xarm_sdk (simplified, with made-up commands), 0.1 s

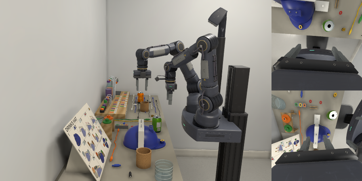R 466 54 332, 0 0 -100, -98 -18 0, 46. L 283 36 254, 0 0 -100, 1 -100 0, 110. Base. Camera 439 1536 648, 4 -98 -22, -100 -5 2
right.set_servo_cartesian([465.9, 54.1, 331.7, 179.9, 0.3, -79.8])
right.set_gripper_position(355)
left.set_servo_cartesian([283.0, 35.9, 253.5, 180.0, 0.2, 0.8])
left.set_gripper_position(850)
base.move(0.0, 0.0, 0.0)

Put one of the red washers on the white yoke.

right.set_servo_cartesian([466.9, 40.3, 392.9, 179.8, 0.3, -75.3])
left.set_servo_cartesian([309.5, 10.8, 229.0, 179.9, 0.3, 2.8])
left.set_gripper_position(703)
base.move(0.0, 0.1, 0.0)
